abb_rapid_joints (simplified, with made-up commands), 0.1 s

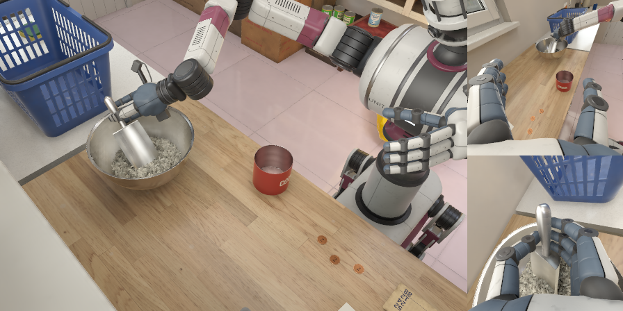R joints 143 61 46 102 45 76 29, 682 -537 139, 58 -63 -51, -81 -46 -36, 9, tips 0 -14 144, 23 15 146, 0 12 147, -23 12 146. L joints 144 62 89 142 84 32 -54, 440 34 318, 50 -81 -29, -87 -47 -19, 126, tips 0 76 145, 23 -74 147, 0 -74 147, -23 -74 147. Torso joints 143. Camera 981 172 800, -47 -46 -75, -71 70 1
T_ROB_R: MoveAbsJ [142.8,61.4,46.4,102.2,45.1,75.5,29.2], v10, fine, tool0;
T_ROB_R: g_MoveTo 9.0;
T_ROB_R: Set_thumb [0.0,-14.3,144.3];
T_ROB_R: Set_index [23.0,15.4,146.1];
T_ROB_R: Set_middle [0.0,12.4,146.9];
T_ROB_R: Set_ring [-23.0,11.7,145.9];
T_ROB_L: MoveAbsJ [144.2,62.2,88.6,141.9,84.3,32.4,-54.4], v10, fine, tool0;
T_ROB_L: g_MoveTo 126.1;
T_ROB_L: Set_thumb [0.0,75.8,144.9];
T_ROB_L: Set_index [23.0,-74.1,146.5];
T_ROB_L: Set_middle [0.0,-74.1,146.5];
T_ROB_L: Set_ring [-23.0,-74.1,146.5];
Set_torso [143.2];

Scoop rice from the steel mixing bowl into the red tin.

T_ROB_R: MoveAbsJ [142.5,62.4,47.6,102.4,48.1,73.3,30.2], v80, fine, tool0;
T_ROB_R: g_MoveTo 0.1;
T_ROB_R: Set_thumb [0.0,9.8,132.7];
T_ROB_R: Set_index [23.0,1.9,140.2];
T_ROB_R: Set_middle [0.0,-3.5,140.0];
T_ROB_R: Set_ring [-23.0,-1.3,139.9];
T_ROB_L: MoveAbsJ [144.3,62.3,88.6,141.8,84.5,32.4,-54.6], v10, fine, tool0;
